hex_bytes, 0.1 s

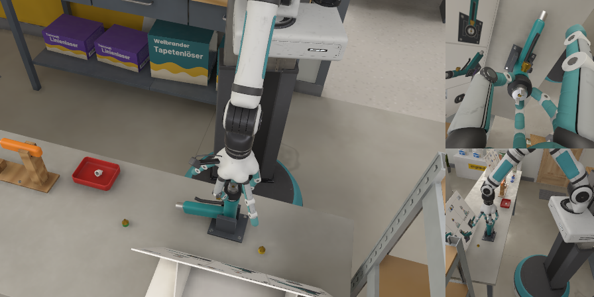R 73 810 607, 0 100 0, 71 0 71, 39, tips 0 -27 146, 104 -34 136, 17 22 146, -16 22 146, -104 -34 137. Base. Camera 1779, 4 73 68, 100 -6 0

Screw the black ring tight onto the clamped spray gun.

8008008007FF7FEA94D868008008007E8808814800800800800800800800800800800800800
